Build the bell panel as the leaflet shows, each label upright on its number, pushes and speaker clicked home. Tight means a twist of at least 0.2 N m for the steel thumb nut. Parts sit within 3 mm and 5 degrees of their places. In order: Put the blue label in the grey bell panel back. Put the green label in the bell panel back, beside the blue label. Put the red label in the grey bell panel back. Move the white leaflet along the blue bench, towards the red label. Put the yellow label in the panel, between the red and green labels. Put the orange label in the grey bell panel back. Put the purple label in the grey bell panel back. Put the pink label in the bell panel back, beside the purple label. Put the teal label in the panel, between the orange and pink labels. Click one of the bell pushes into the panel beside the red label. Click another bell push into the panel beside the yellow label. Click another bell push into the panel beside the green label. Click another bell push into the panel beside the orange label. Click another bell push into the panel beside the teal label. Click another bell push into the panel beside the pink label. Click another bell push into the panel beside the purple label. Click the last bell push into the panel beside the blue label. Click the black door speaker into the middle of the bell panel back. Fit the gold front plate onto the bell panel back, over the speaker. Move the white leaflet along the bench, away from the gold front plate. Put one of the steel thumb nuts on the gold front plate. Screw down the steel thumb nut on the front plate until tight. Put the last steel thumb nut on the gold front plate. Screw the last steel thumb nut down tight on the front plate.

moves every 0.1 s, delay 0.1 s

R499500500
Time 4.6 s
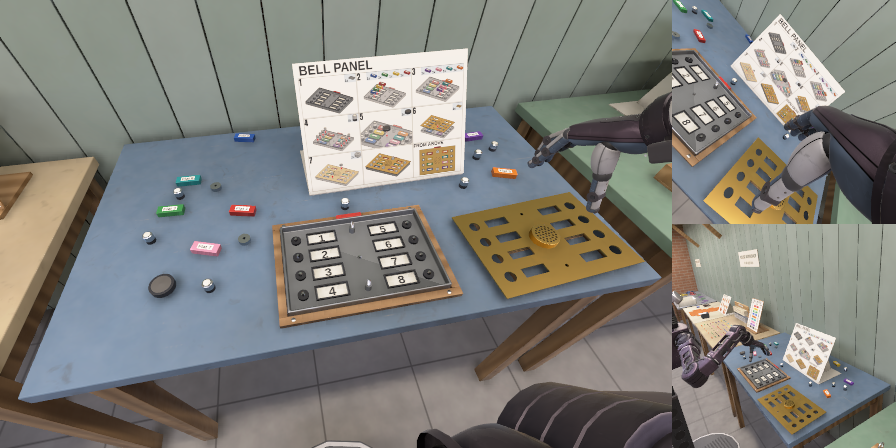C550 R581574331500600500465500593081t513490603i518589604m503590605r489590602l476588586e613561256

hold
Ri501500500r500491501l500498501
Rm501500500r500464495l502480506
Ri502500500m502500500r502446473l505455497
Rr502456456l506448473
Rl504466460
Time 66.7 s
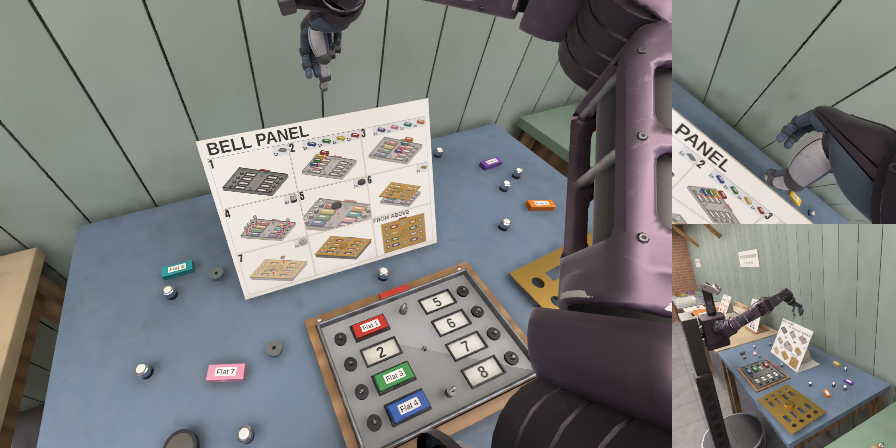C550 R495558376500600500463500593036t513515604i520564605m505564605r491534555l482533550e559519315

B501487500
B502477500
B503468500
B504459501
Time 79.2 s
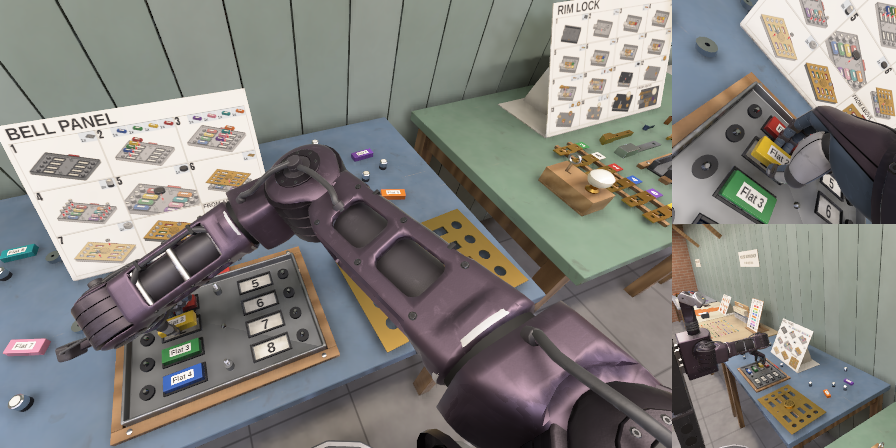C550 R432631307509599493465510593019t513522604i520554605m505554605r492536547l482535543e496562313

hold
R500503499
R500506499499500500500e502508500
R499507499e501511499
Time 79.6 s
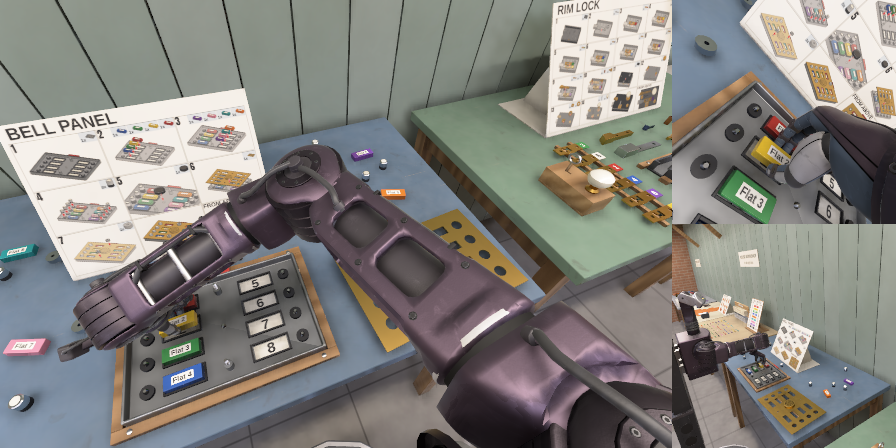C550 R432632307509599493466510593019t513522604i520554605m505554605r492536547l482535543e496562313

R498506500501500501500e501509499
R500506499505500507500
R502506497509500511500
R503504497508500510500e504502502
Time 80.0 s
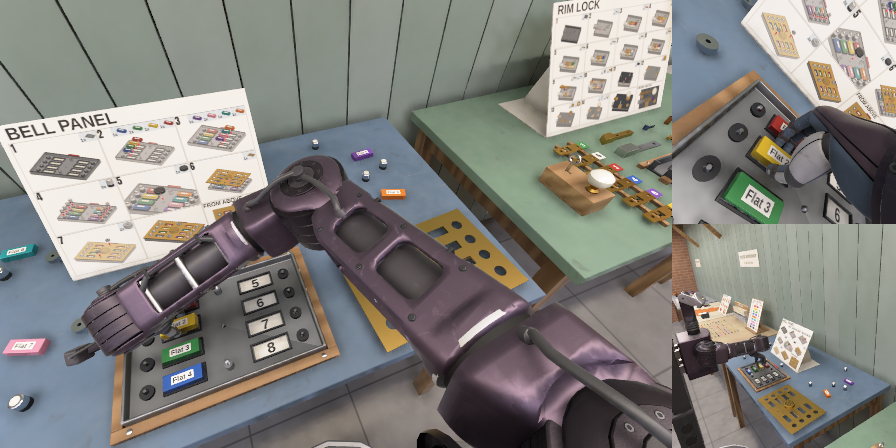C550 R432634307504600496465506593019t513522604i520553605m505554605r492536547l482535543e497565313

hold
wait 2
Rt502511497i499494498m500495498
Rt500504499i500498499m500498499
R500500499t500499500i500501500m500501500
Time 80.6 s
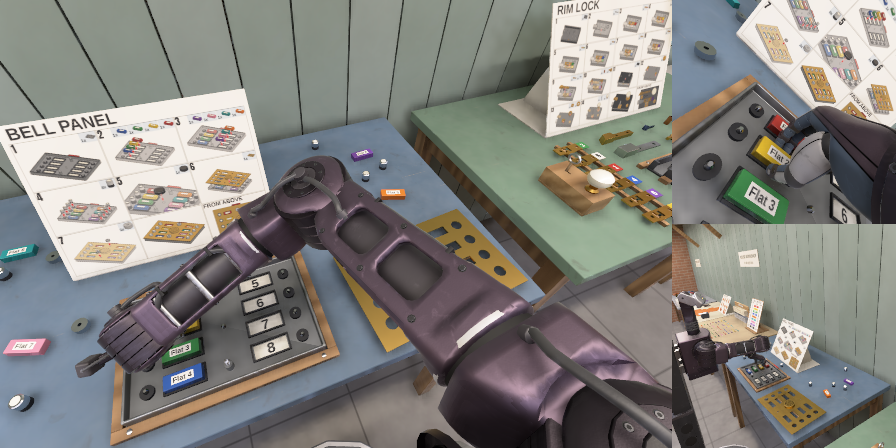C550 R432635307498600501465498594019t513522604i520553605m505554605r492536547l482535543e498566313

Rt500497500i500503500m500504500
Rt500495500i500505500m500506500
Rt500496500
Rt500499500i500503500
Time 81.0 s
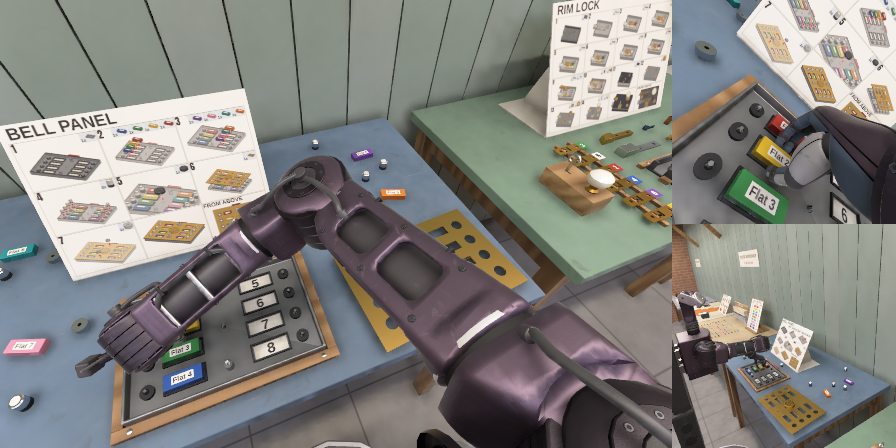C550 R432635307498600501465498594025t513518604i520556605m505556605r492536547l482535543e498566313

hold
Rm500503501
Rm500503501
R499498500m500504501
R499486500e497485501
R501474501500501500500t500498500i500504500m500507501r500500501l500500501e498472503
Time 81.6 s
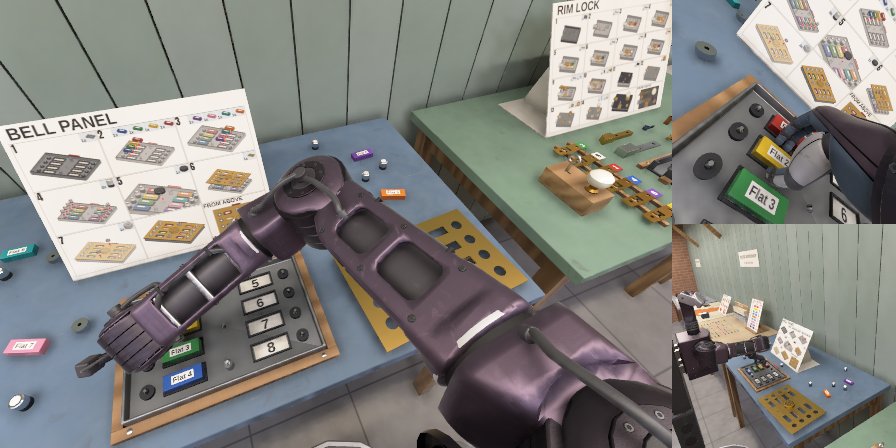C550 R432635307498600501465498594029t513517604i520559605m505559605r492536547l482535543e498566313

R511469508m500503500r500499505l500499503e509469509
R523474517500502500500r500499504l500499502e520467514
R536484529500503500500l501499504e528462515
R544493536500505499500r500498503l500500503e534464515
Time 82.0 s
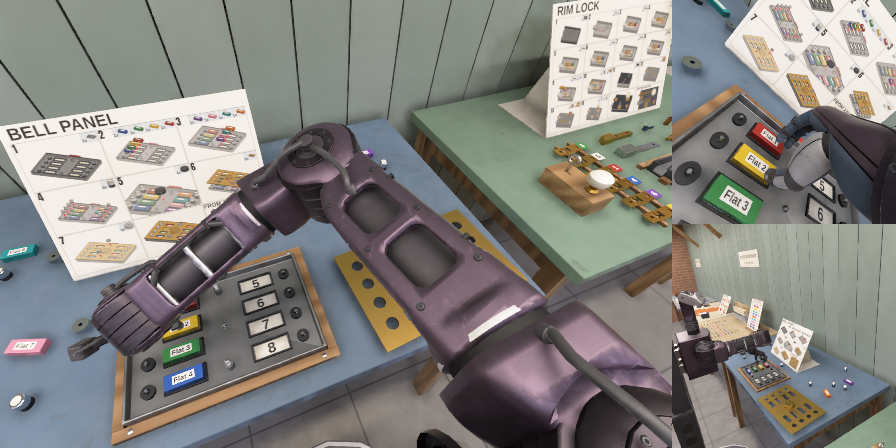C550 R436625310498600501466498594035t512516604i520563605m505564606r492535550l482534545e501555317

R549498540499505499500e543475516
R550499540499505499500r500499503e549488516
R550500540500505499500l500500501e552493514
R549500540500505499500r500501502l501499502e551495510
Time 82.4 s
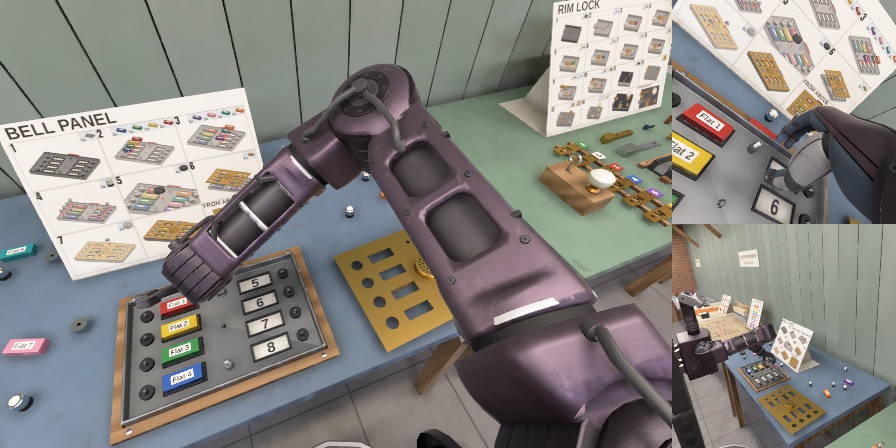C550 R454623324498600501472499596036t512515604i520563605m505564606r492533553l482534548e516545322

R549500540500505499500e552498507
R549499540500505500500
R549499540500505500500
R549499540500504500500e553506497
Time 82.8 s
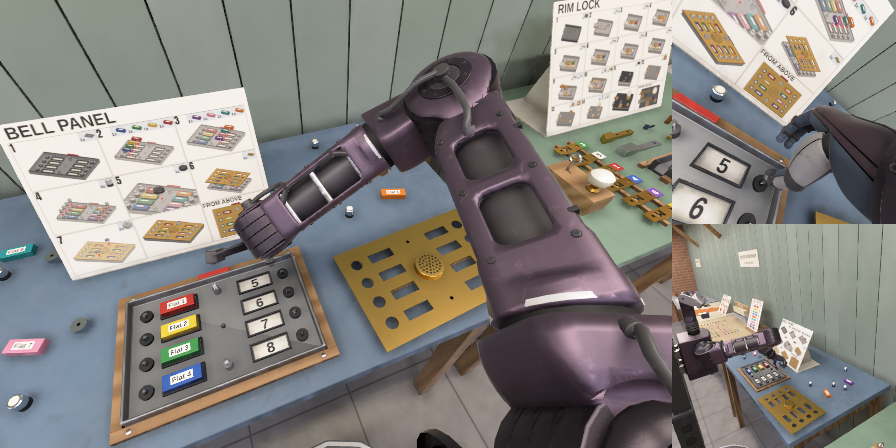C550 R473623340499600500478499598036t512515604i520563605m505564606r492534555l482533550e536544325

R549500539500504499500e549510495
R549500540500505499500e546511493
R549499539501505500500
R549500539501505500500e539509489
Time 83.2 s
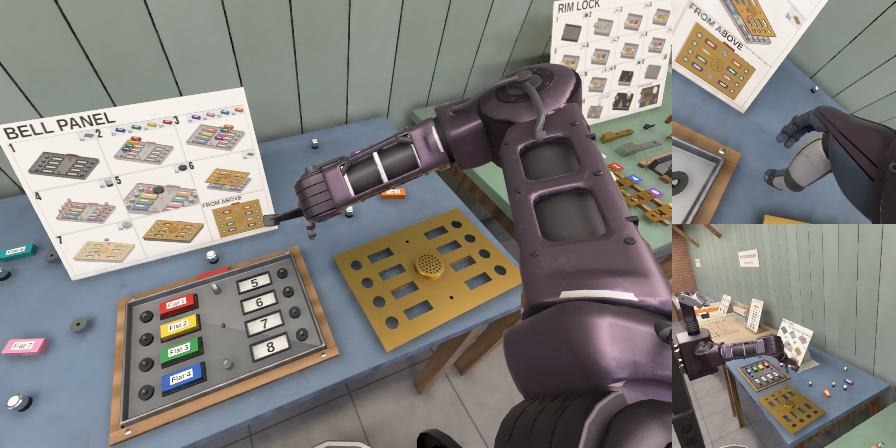C550 R491623355499600500484500599036t512515604i520563605m505564606r492534555l482533550e555546323

R549499540500505500500e533508489
R549499540500505499500e526504490
R549499540500505499500
R549499540501505499500
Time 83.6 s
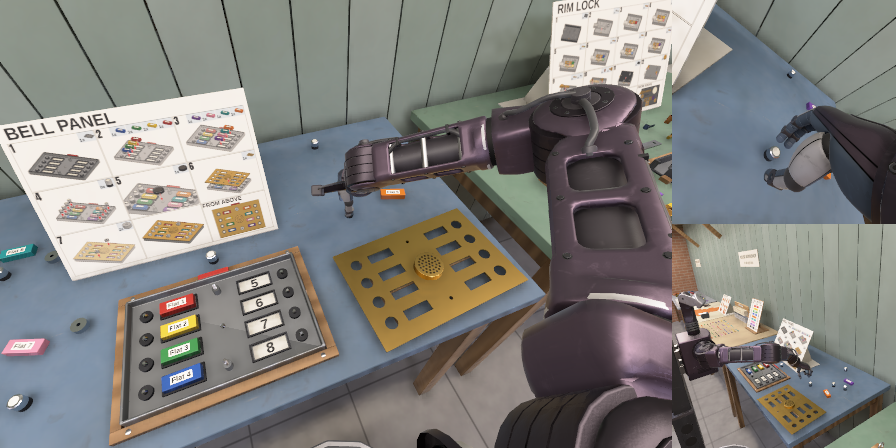C550 R510623371499600500490500600036t512515604i520563605m505564606r492534555l482533550e567549319

R548500540501505500500e514510494
R547504538501504500500
R541512532500504500500
R530517524
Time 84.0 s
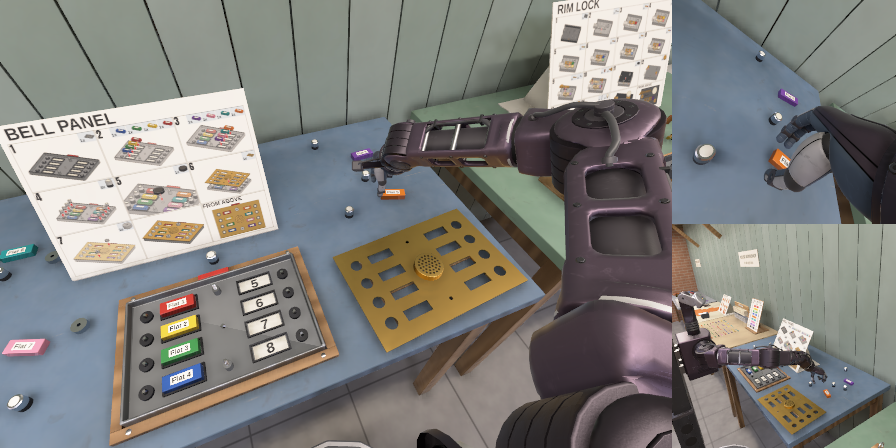C550 R529624386500600500496500600036t512515604i520563605m505564606r492534555l482533550e572552317

R516514513
R506506505501501499500
hold
hold
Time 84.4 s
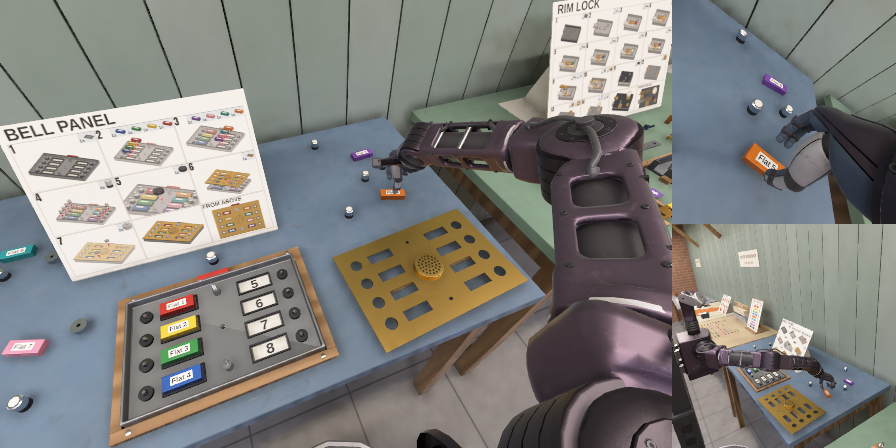C550 R538629393500600500499500600036t512515604i520563605m505564606r492534555l482533550e571555317

R499499498
R499504498
R500511497
R500517497t500505500i500495500m500494500
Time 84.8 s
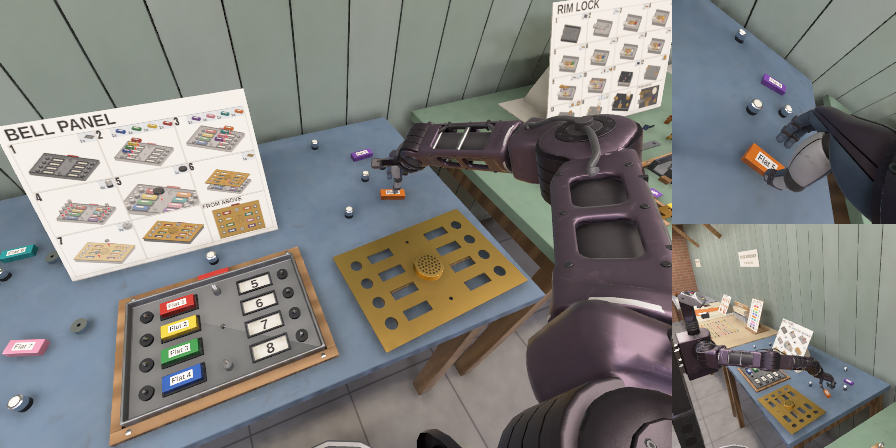C550 R538629393500600500499500600036t512515604i520563605m505564606r492534555l482533550e571556318

R500518498
R500514499i500495500m500494500
R500507499t500504500i500495500m500494500
R499502498i500495500m500494500
